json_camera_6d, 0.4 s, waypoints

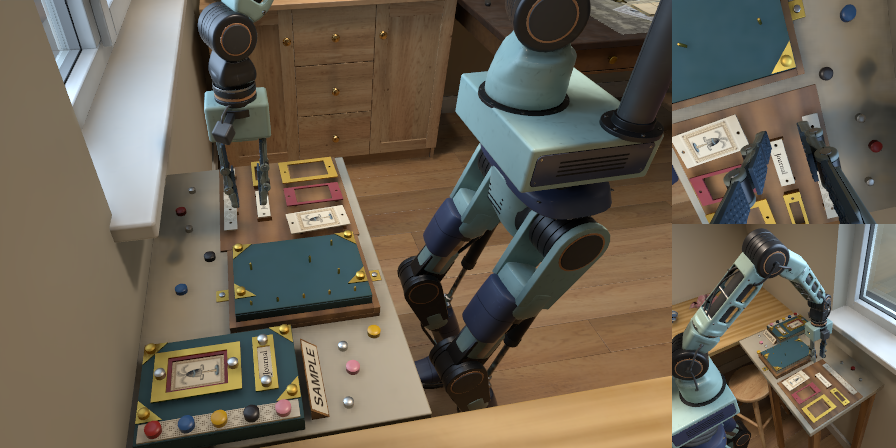R -153 -54 900, -1 76 65, -98 11 -14, 36. Base. Camera 632, 0 -76 -65
{"arm": {"position": [-0.153, -0.054, 0.900], "rotation": [0.173, 0.637, -0.751, -0.985, 0.107, -0.136], "gripper": 0.036}, "base": [0.000, 0.000, 0.000]}

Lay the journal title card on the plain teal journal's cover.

{"arm": {"position": [-0.144, -0.080, 0.970], "rotation": [0.173, 0.638, -0.750, -0.985, 0.111, -0.133], "gripper": 0.036}, "base": [0.000, 0.000, 0.000]}
